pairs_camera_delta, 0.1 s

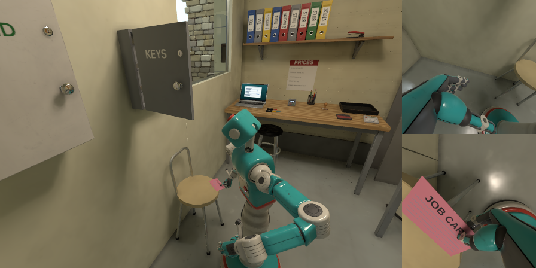R 156 392 1413, -89 43 -17, 30 82 48, 0, tips 10 25 83, 16 34 83, 4 35 83, -7 27 43, -14 26 39. L 102 387 685, 16 21 96, 89 -45 -5, 63, tips 10 8 81, 14 -69 82, 3 -70 83, -8 -70 80, -19 -69 68. Camera 1427, -4 -91 -42

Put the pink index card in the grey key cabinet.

R: position x=+0 y=-5 z=-2 rotation rx=-0.1 ry=-0.3 rz=+0.6 thumb thumb_x=+0 thumb_y=+6 thumb_z=-3 index index_x=-1 index_y=-4 index_z=-1 middle middle_x=+0 middle_y=+0 middle_z=-1 ring ring_x=+0 ring_y=+0 ring_z=-2 little little_x=+1 little_y=+0 little_z=-2 | L: position x=+0 y=+0 z=+0
